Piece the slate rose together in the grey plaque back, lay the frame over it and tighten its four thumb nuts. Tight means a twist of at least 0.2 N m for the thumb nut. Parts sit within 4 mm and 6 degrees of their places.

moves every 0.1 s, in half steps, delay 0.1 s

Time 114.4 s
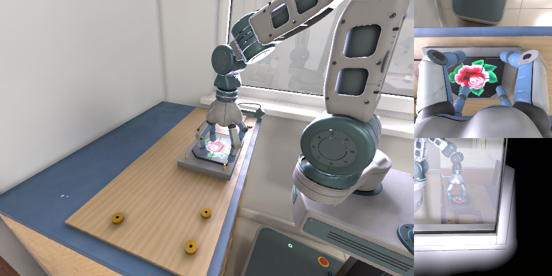C531 R515581376500600500409500459101t500440657i560500657m500560657r440500657e559478333

R501478502
hold
R500498500
hold
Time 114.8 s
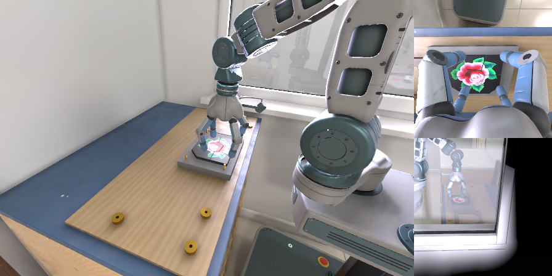C531 R515579376500600500409500459101t500440657i560500657m500560657r440500657e561478332

hold
R502490514506500504500
R506480532515500509500
R511462559524500515500
R513450582533500520500
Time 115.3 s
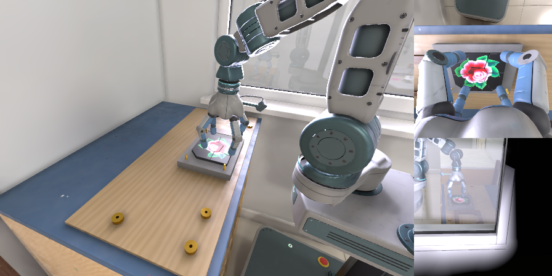C531 R516577379497600505409499459101t500440657i560500657m500560657r440500657e562478331

R515452601540502521500
R517462611541502519500
R518478617539502513500
R518494621532502507500
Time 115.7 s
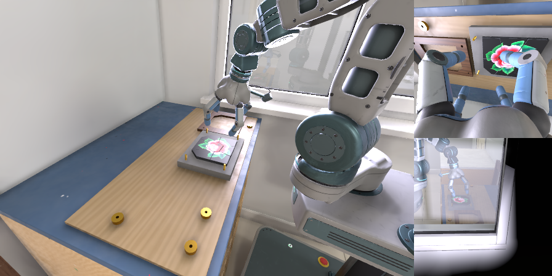C531 R519566403482592533409497459101t500440657i560500657m500560657r440500657e567478327

R516514622510502498500
R514530623483502488500
R512548618458500480500e433526676
R511560607443500476500e433544702
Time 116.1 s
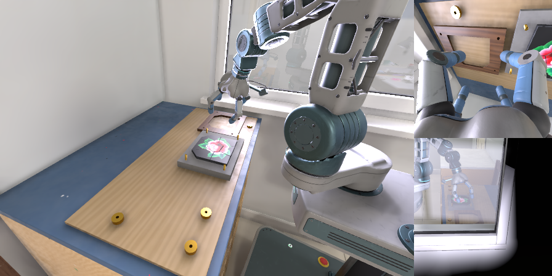C531 R522569425484592537408501460101t500440657i560500657m500560657r440500657e559478343

R509564577449500479500
R506560557465500485500
R504544524484500494500
R501526506496500500500
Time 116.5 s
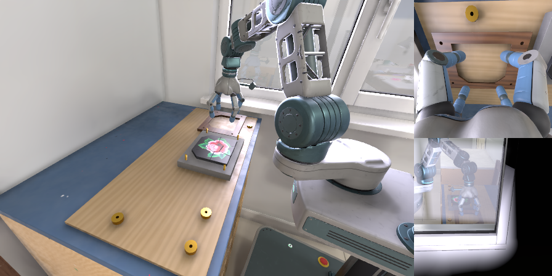C531 R524583443500600500409500459101t500440657i560500657m500560657r440500657e547488381

R500512500
hold
hold
hold
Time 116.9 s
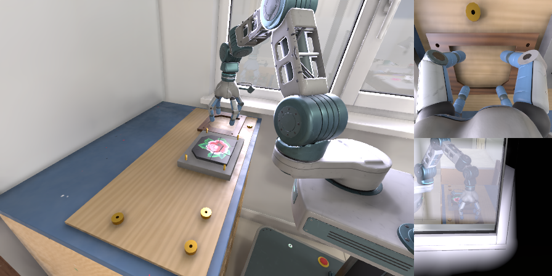C531 R524586443500600500409500459101t500440657i560500657m500560657r440500657e547489382

hold
R500504500
R500508500502500499500
R500512500
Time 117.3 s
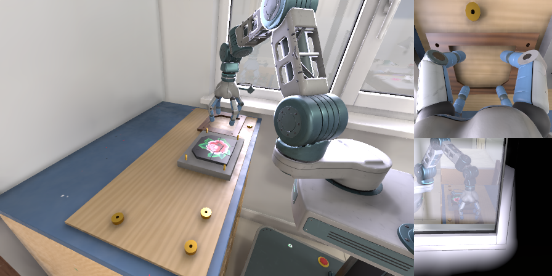C531 R524586443500600500409500459101t500440657i560500657m500560657r440500657e547489382

R500512500
R500510500
R500510500
R500512500
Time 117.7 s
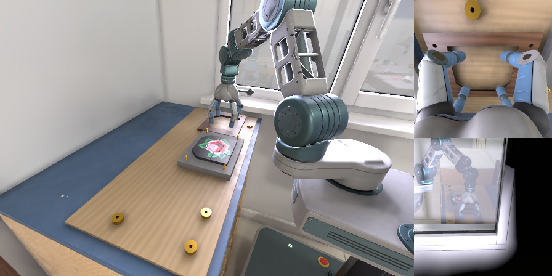C531 R524589443500600501409500459101t500440657i560500657m500560657r440500657e546489383

R500512500
R500510500
R500508500
R500506500
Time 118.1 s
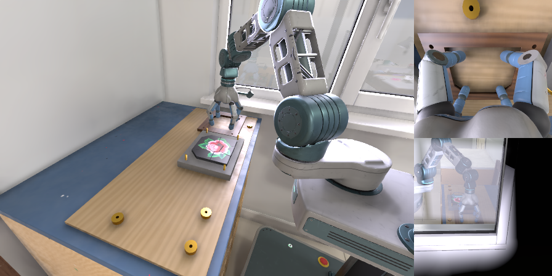C531 R524591443500600501409500459101t500440657i560500657m500560657r440500657e546490384

hold
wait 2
R501500502t500490500i510500500m500510500r490500500
R501500502497500499500
Rt500493500
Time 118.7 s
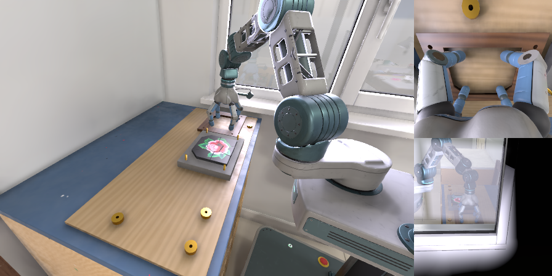C531 R524591443500600501409500459106t500437657i562500658m500562657r438500657e546490384

Ri503500500m500505500
Rt500498500m500505500r494500500
Ri502500500m500506500
Rt500497500m500507500r493500500
R500500500i503500500m500508499r492500499
R500490500m500509499r491500499
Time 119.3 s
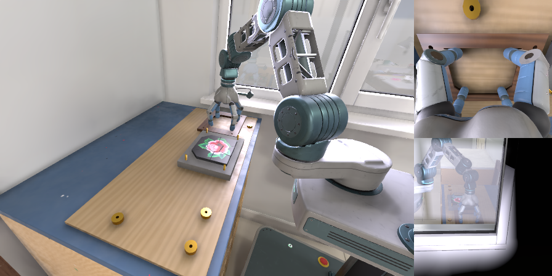C531 R524591443500600500409500459115t500432658i568500658m500566658r434500658e546490384

R500476500t500496500r490500499
R499454498i504500499m500510498
R499438494m500511498r489500498
R496438476t500495499m500512498r488500498
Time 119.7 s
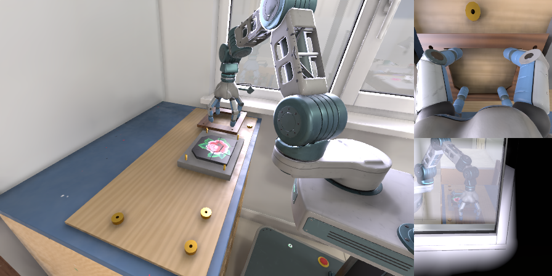C531 R524583442500600500409500459115t500432658i568500658m500566658r434500658e547488381

R489446452i505500499r487500498
R480462417m500513498
R475476391t500494499m500514498r486500498
R472488376i506500500m500515498r485500498
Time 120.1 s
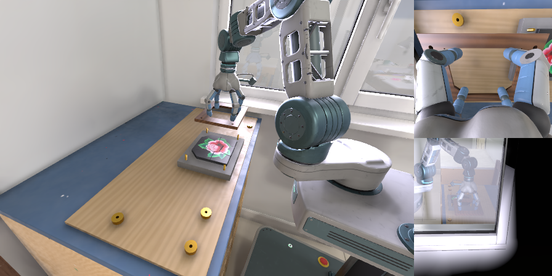C531 R520575426500600500409500459115t500432658i568500657m500566658r434500658e549482366

R471494373r484500498
R471502373500498500500t500493499m500516498
R472508375i507500499m500517497r483500497
R474512384m500518497r482500497
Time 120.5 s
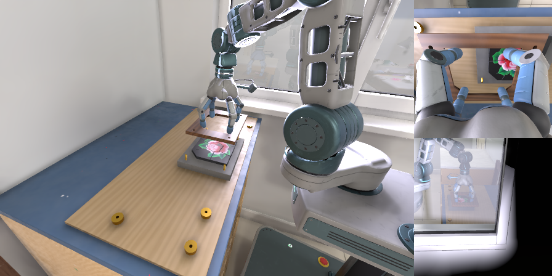C531 R515575403500600501409500459116t500432658i568500658m500566658r434500658e552479351

R477516401r481500497
R484516435t500492499i508500499m500519497
R493512466m500520497r480500497
R497506488i509500499r479500496
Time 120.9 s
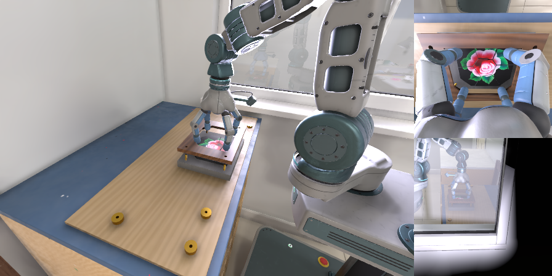C531 R511578385500600501409501459116t500432658i568500658m500566658r434500658e555478339

Rt500491499m500521497r478500496
Rm500522496
Rm500523496r477500496
Rt500490498i510500498r476500495
Rm500524495
R500500500i511500498m500525495r475500495
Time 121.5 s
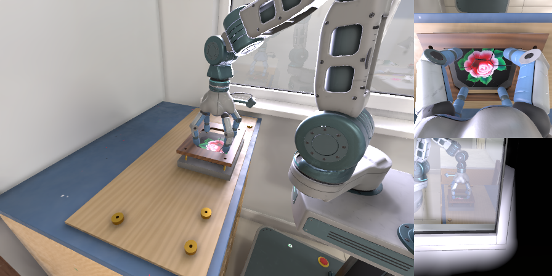C531 R511578384500600500409500459116t500432657i568500658m500566658r434500658e555478339

R500502500t500489499r474500494
R500504500m500526494r473500494
R500508500i512500498m500527494
R500510500t500488499m500528494r472500494
R500510500r471500493
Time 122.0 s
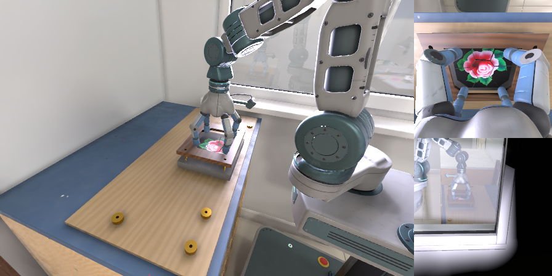C531 R511580384500600500409500459116t500432658i568500657m500566658r434500658e555479340

R500508500t500488498i513500498m500529493
R500508500t500487498m500530493r470500493
R500508500r469500493
R500508500i514500498m500531493r469500492
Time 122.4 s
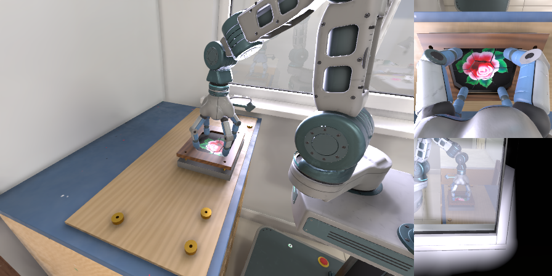C531 R511582384500600500409500459116t500432658i568500657m500566658r434500658e554479341

R500508500m500532492r468500492
R500510500t500486498m500533492r467500492
R500508500t500486497r467500491
Ri515500498m500534491r466500491
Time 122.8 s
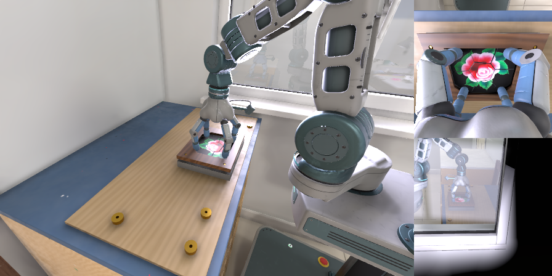C531 R511584384500600500409500459116t500432658i568500657m500566658r434500658e553479341

Rt500485497m500535491r465500491
hold
Ri516500497m500536490r464500490
Rt500508500i492500500m500498500r502500500
Rt500511500i489500500m500491500r509500500
Rt500512500i488500500m500490500r511500500
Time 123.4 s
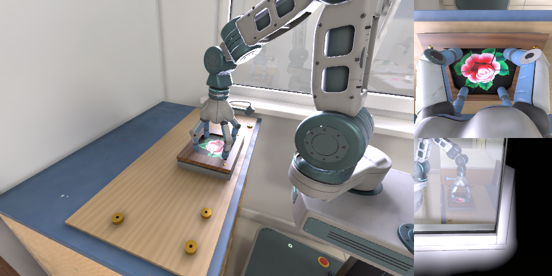C531 R511584384500600500409500459109t500437658i564500658m500565658r435500658e553479341

Rt500512500i488500500m500489500r511500500
R503494501t500512500i488500500m500489500r512500500
R503486503t500512500i488500500m500488500r512500500
R510470513505496502500t500512500i488500500m500488500r512500500
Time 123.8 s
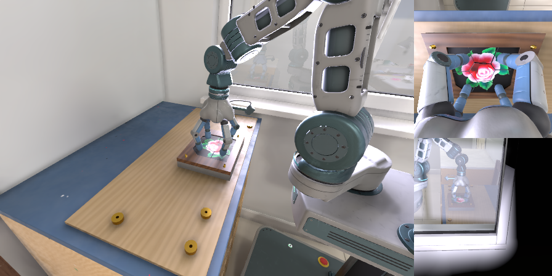C531 R511583384500600500409500459083t500451658i551500658m500553658r448500658e553479341

R523454527514490507500t500512500i488500500m500487500r513500500
R540442544522484510500t500512500i488500500m500487500r513500500
R555438563529478511500t500511500i488500500m500487500r513500500
R563448577530476508500t500506500i493500500m500494500r506500500
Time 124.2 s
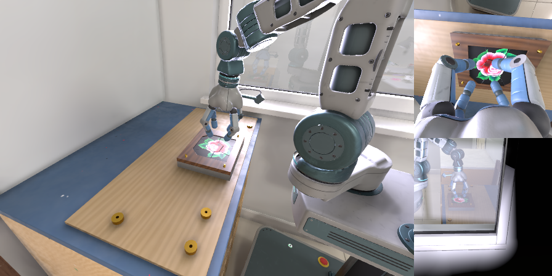C531 R518572393493599514414501449049t500468658i535500658m500535658r465500658e563477332

R569460583528474503500t500504500i494500500m500494500r506500500
R571476589522474495500t500505498i492500497m500491497r508500497
R573494594514474487500t500514494i479500491m500478491r522500491
R573512594501474484500t500499500i499500500m500499500r501500500
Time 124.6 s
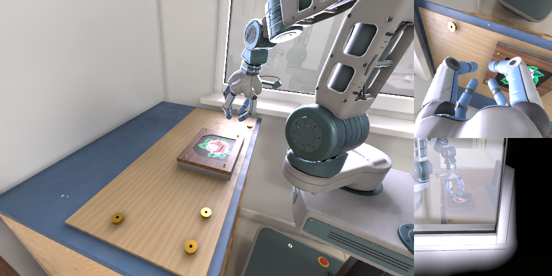C531 R531566410489596527424510436035t500474656i527500656m500527657r473500656e565477329

R571528593487474482500t500495502
R566542587477474484500e473508633
R561556580470476487500e482520649
R550562563469480490500i502500501e490528638
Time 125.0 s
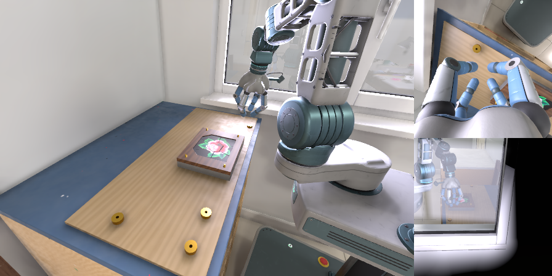C531 R546573428496599515439509421037t500472657i527500657m500528657r473500657e559478350

R534560546477486493500
R519548527488492497500
R506532508497496499500
R501516502
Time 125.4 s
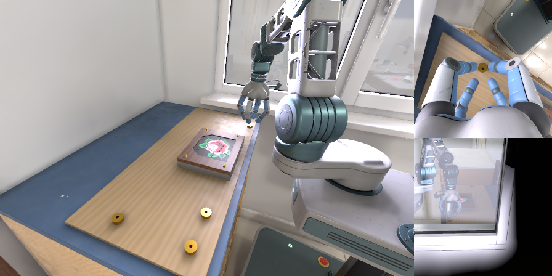C531 R552585437500600499447499415038t500472657i528500657m500528657r472500657e558483375

R499506498
hold
hold
R500500500
R500504500
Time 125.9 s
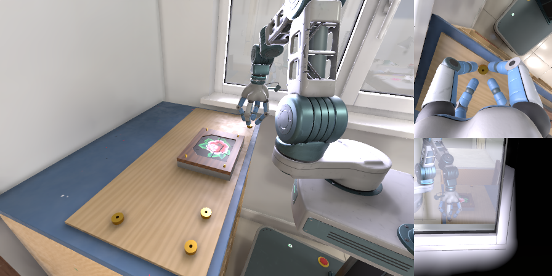C531 R552586437500600500447500415038t500472657i528500657m500528657r472500657e558483375

R500510500
R500512500
R500512500
R500510500
